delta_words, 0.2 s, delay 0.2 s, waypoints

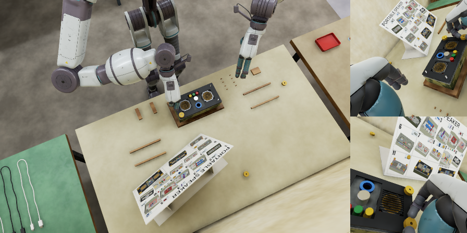R -17 1109 440, 1 100 0, 8 0 -100, 9, tips 24 37 133, 26 75 136, 9 56 79. L 288 993 587, 1 100 0, 19 0 98, 119, tips 21 14 152, 29 -129 154, 6 -130 155. Base. Camera 1185, -1 95 31, 100 1 0

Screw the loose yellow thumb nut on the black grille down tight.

R away 2 ccw 1 open 5t500495500i499504499m500500500 L right 0 tipaway 0t500500500i500500500m500500500 B500500500
